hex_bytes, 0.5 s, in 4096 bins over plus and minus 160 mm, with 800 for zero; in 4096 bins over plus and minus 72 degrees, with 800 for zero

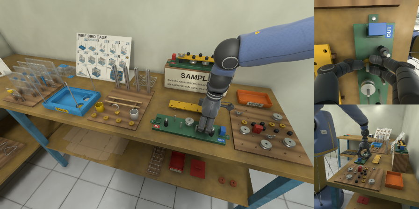R 221 529 436, 0 100 0, -35 0 -94, 10, tips 0 -17 158, 15 15 160, -15 16 160. Camera 543, 0 67 74, 100 0 0

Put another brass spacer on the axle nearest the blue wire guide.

7FF7FE7D3800800800E9180078B82E800862826800868823
